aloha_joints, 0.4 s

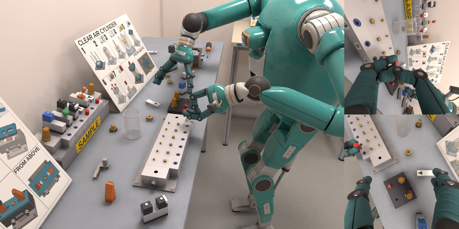R joints 80 19 -55 95 55 -79 123, 475 147 954, 31 43 -85, 78 -63 -3, 126, tips 0 -75 146, 12 74 147, -12 74 147. L joints -6 60 8 135 -131 40 6, 438 302 954, 82 -36 -45, 35 -31 88, 0, tips 0 -27 106, 12 -17 147, -12 -17 147. Torso joints 471. Base. Camera 512 1128 1438, -3 -85 -53, -100 3 0
[-0.112, 1.050, 0.146, 2.351, -2.284, 0.690, 0.109, 0.00, 0.000, -0.027, 0.106, 0.012, -0.017, 0.147, -0.012, -0.017, 0.147, 1.400, 0.340, -0.967, 1.666, 0.957, -1.371, 2.149, 1.00, 0.000, -0.075, 0.146, 0.012, 0.074, 0.147, -0.012, 0.074, 0.147, 0.471, 0.000, 0.000, 0.000]

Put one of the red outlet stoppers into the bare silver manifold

[-0.181, 0.965, 0.148, 2.331, -2.314, 0.631, 0.158, 0.00, 0.000, -0.028, 0.104, 0.012, -0.014, 0.146, -0.012, -0.014, 0.147, 1.407, 0.231, -1.020, 1.498, 0.911, -1.324, 2.148, 1.00, 0.000, -0.075, 0.146, 0.012, 0.074, 0.147, -0.012, 0.074, 0.147, 0.471, 0.000, 0.000, 0.000]
